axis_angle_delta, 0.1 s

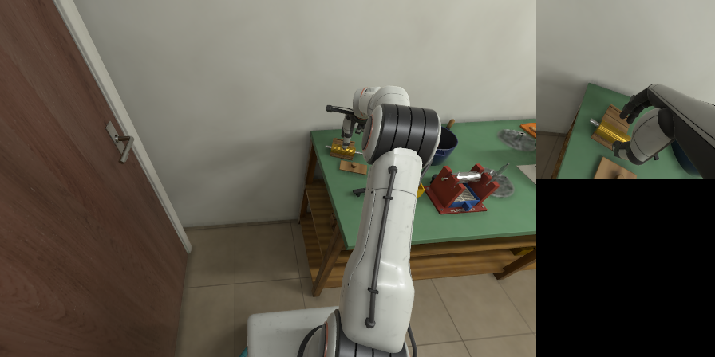R 821 -252 86, 0 0 -100, 93 -38 0, 53, tips 21 29 177, 34 104 178, 9 104 178, -14 57 93, -30 56 84. Base. Head -5 48. Camera 21 148 767, 67 -6 -74, -9 -100 0

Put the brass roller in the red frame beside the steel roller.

position: 0.0 0.1 -0.3; gripper: 5.3; thumb: 0.0 0.0 0.0; middle: 0.0 0.0 0.0; ring: 0.0 0.0 0.0; little: 0.0 0.0 0.0
base: 0.0 0.0 0.0
